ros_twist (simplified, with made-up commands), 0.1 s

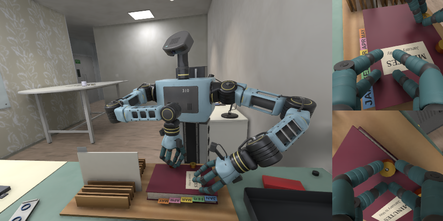R 367 54 63, 0 -1 -100, -85 52 -1, 15, tips 19 -13 128, 19 18 131, -19 8 126, -19 -7 126. L 444 185 71, 6 -79 -62, -100 -7 -1, 12, tips 18 14 131, 19 -14 131, -19 -18 132, -19 16 132. Base. Camera 896 298 438, -87 -43 -24, -43 90 -6

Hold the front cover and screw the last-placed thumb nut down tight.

right_twist: {linear: {x: 0.004, y: 0.003, z: -0.002}, angular: {x: 0.00, y: 0.00, z: 0.00}}
right_gripper: {position: 0.029}
right_thumb: {thumb_x: 0.000, thumb_y: 0.000, thumb_z: 0.000}
right_index: {index_x: 0.000, index_y: 0.000, index_z: 0.000}
right_middle: {middle_x: 0.000, middle_y: 0.000, middle_z: 0.000}
right_ring: {ring_x: 0.000, ring_y: 0.000, ring_z: 0.000}
left_twist: {linear: {x: 0.004, y: 0.003, z: -0.003}, angular: {x: 0.00, y: 0.00, z: 0.00}}
left_gripper: {position: 0.012}
left_thumb: {thumb_x: 0.000, thumb_y: 0.000, thumb_z: 0.000}
left_index: {index_x: 0.000, index_y: 0.000, index_z: 0.000}
left_middle: {middle_x: 0.000, middle_y: 0.011, middle_z: -0.002}
left_ring: {ring_x: 0.000, ring_y: -0.015, ring_z: -0.007}
cmd_vel: {linear: {x: 0.000, y: 0.000}, angular: {z: 0.00}}
